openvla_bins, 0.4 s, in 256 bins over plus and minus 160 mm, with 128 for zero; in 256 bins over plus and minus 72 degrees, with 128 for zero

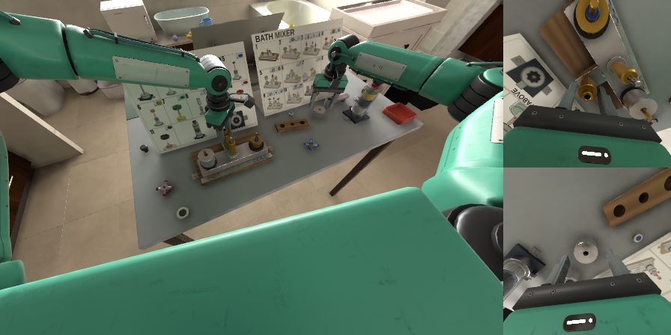R 298 -270 720, 0 54 84, -100 -7 5, 71. L -94 -120 597, 0 53 85, -33 80 -50, 42. Base. Camera 528, 0 -53 -85

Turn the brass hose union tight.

128 128 128 128 128 128 165 128 128 127 128 129 128 4 128 128 128
